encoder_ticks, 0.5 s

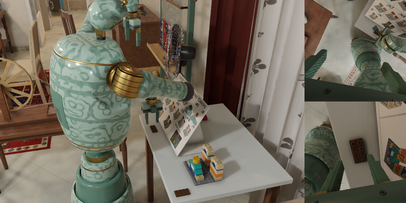R joints 75 -1 -108 88 -139 88 -4, 366 60 60, 0 -2 -100, 96 -27 0, 48. L joints 130 55 -85 125 -106 133 -154, 352 225 484, 1 2 -100, 1 -100 -2, 110. Torso joints 333. Base. Camera -320 -1088 932, 45 75 -49, 85 -52 -1
2902,2041,822,3052,464,3053,1998,48,3532,2672,1086,3465,846,3567,297,110,333,0,0,2048

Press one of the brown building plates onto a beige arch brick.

2891,2042,820,3037,459,3037,1991,48,3531,2672,1086,3465,846,3566,297,110,333,0,0,2048
